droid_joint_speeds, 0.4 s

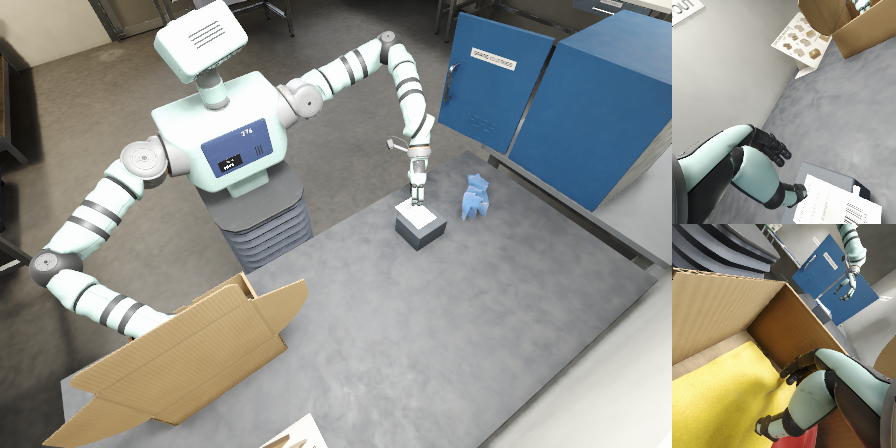R joints 59 72 -73 96 140 -61 -60, 433 -250 55, 0 2 -100, -5 100 2, 55, tips 13 6 105, 18 73 106, 4 73 105. L joints 18 105 -28 117 114 -34 -2, 424 370 174, 7 -5 -100, -85 52 -9, 35, tips 13 -16 104, 18 -63 106, 3 -63 106. Torso joints 294. Base. Camera 884 -138 925, -54 28 -79, 54 84 -7

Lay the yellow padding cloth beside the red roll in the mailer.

[0.06, 0.06, -0.08, 0.06, 0.13, -0.11, 0.11, 0.31, 0.000, 0.000, 0.000, 0.000, 0.000, 0.000, 0.000, 0.000, 0.000, 0.00, 0.00, 0.00, 0.00, 0.00, 0.00, 0.00, 0.57, 0.000, 0.000, 0.000, 0.000, 0.000, 0.000, 0.000, 0.000, 0.000, 0.000, 0.000, 0.000, 0.000]
